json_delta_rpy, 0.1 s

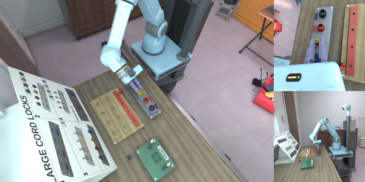R 429 341 51, -22 81 -55, 97 26 -1, 11. Base. Camera 682 671 695, -32 -43 -85, -83 55 4

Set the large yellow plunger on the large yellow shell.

{"arm": {"position": {"x": -0.1, "y": 0.0, "z": -2.6}, "grip": 0.09}}
